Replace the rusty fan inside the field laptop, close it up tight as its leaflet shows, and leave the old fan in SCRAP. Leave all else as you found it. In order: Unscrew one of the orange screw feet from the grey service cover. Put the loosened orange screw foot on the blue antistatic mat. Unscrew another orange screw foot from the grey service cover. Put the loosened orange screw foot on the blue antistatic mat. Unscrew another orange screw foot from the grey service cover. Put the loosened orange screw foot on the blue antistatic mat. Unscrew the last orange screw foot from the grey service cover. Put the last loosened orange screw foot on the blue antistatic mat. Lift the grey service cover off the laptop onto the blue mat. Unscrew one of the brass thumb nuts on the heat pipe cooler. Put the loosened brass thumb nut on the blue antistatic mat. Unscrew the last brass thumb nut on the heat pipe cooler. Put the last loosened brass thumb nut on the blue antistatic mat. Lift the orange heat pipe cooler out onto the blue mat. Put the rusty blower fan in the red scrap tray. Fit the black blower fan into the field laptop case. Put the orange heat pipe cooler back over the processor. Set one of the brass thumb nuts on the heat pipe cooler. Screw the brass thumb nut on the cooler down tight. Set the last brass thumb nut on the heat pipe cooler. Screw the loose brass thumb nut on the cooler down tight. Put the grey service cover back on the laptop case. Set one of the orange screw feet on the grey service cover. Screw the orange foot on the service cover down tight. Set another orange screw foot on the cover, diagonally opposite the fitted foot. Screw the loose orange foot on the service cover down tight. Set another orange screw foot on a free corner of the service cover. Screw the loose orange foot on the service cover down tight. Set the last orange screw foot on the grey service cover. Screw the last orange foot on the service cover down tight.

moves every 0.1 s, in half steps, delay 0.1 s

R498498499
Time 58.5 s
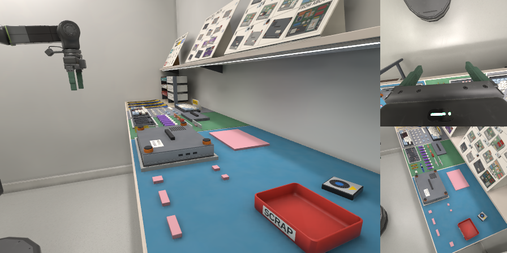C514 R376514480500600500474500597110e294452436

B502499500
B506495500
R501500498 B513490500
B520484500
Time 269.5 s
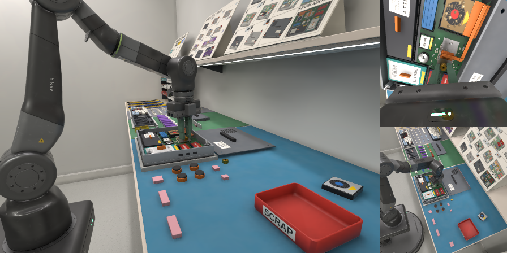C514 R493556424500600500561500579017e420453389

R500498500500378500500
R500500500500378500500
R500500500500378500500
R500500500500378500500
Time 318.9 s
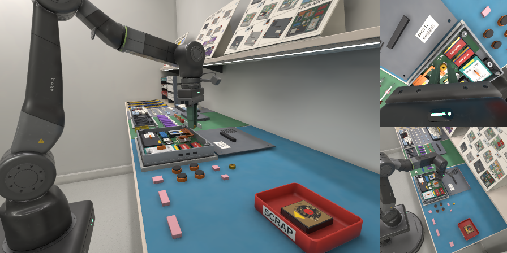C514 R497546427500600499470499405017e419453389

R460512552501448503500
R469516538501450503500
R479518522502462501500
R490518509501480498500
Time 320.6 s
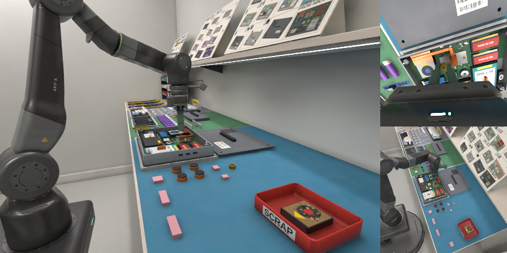C514 R489552438500600500512500401017e419453393

R498516499
R498512499
R499508497
R499506497
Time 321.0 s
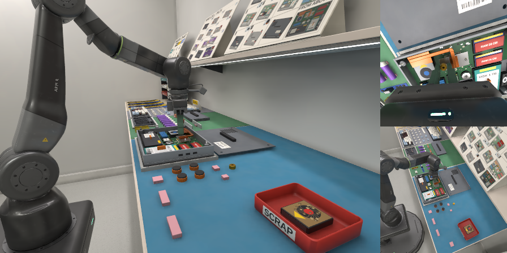C514 R489555438500600500512500401017e420454394

hold
hold
R501500498500506500500
R501502498500520500500
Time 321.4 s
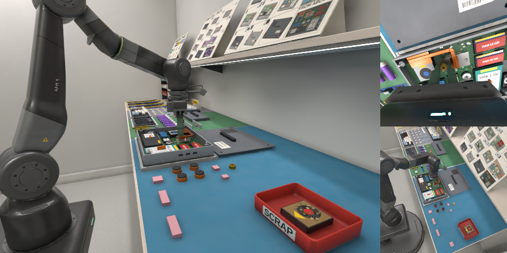C514 R489556438500600500512500401017e420454394

R501502498500560500500
R501502498500598500500
R501502498500618500500
R501502498500622500500
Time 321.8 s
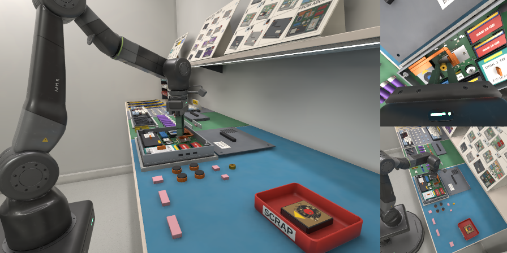C514 R489556438500600500462500408017e420454394

R501502498500624500500
R501502498500624500500
R501502498500624500500
R501502498500622500500
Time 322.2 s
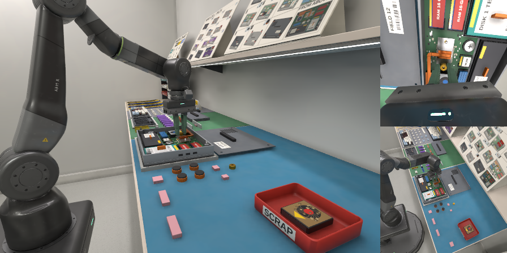C514 R489556438500600500404500472017e420454394

R501502498499622502500
R501502498499624502500
R501500496498624499500
R501500496498624499500
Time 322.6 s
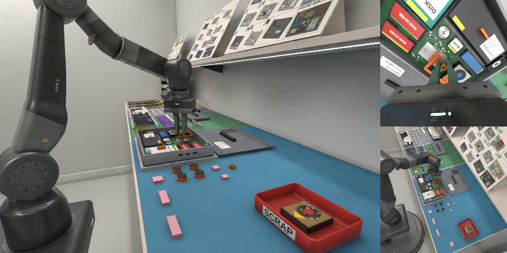C514 R489556438499600500418499558017e420454394

R501500496500622500500
R499500497500622500500
R499500497500624500500
R499500497500624500500
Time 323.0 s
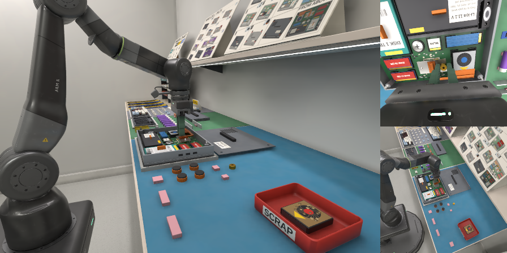C514 R489556438500600500494500600017e420454394

R499500497498622499500
R499498497498622499500
R499498497500622500500
R499498497500622500500
